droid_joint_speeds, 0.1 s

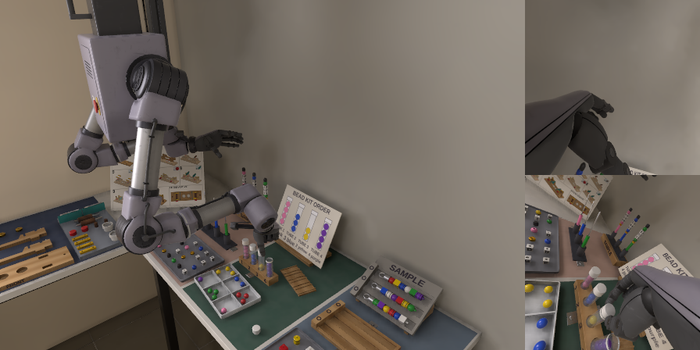R joints -25 10 120 39 -71 -54, 287 -222 857, 0 0 -100, 58 82 0, 4, tips 11 34 123, 22 61 126, 5 45 63, -12 43 56, -28 40 51. L joints -37 6 140 77 -29 -4, 344 107 1104, 40 -89 -22, -88 -30 -37, 96, tips 15 12 123, 26 -105 124, 5 -106 125, -16 -106 121, -40 -102 103. Torso joints 585. Base. Camera -181 -1091 1560, 44 80 -41, 87 -49 -3

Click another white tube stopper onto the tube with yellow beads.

[-0.01, -0.04, -0.06, -0.01, 0.05, -0.06, 1.00, 0.000, 0.000, 0.000, 0.000, 0.000, 0.000, 0.000, 0.000, 0.000, 0.000, 0.000, 0.000, 0.000, 0.000, 0.000, -0.01, 0.01, 0.00, 0.00, 0.01, 0.00, 0.00, 0.000, 0.000, 0.000, 0.000, 0.000, 0.000, 0.000, 0.000, 0.000, 0.000, 0.000, 0.000, 0.000, 0.000, 0.000, -0.001, 0.000, 0.000, 0.00]
